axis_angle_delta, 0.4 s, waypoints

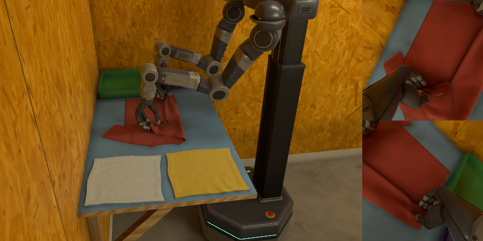R 431 -143 831, -49 0 -87, 87 0 -49, 22, tips 15 28 125, 21 66 125, 4 65 126, -12 66 122, -28 67 110. L 505 129 832, -43 23 -87, -77 41 49, 23, tips 15 -28 124, 21 -66 125, 4 -66 125, -12 -66 122, -27 -68 110. Base. Camera 563 1373 1564, -12 -86 -50, -99 14 -1

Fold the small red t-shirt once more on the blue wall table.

right position: 4.2 0.0 0.2; rotation: 0.01 -1.00 0.00 18.6; thumb: 0.0 0.0 0.0; index: 0.0 0.0 0.0; middle: 0.0 0.0 0.0; little: 0.0 0.0 0.0
left position: 3.9 -1.9 0.4; rotation: -0.48 -0.88 0.00 18.3; gripper: 2.3; thumb: 0.0 0.0 0.0; index: 0.1 0.0 0.0; middle: 0.0 -0.1 0.0; ring: 0.0 0.0 0.0; little: 0.0 0.0 0.0
base: 0.0 0.0 0.0
